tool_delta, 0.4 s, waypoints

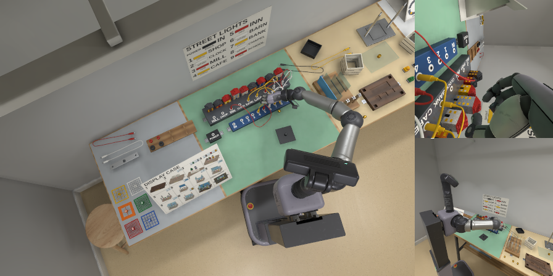R 171 1543 651, -47 74 48, -85 -23 -47, 12, tips 14 22 91, 14 57 91, 6 36 62, -9 34 56. Base. Camera 1687, -9 96 27, 100 9 0

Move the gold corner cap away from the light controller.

R629406507520518482505t499497500i499503500m500500500r500500500 B500500500
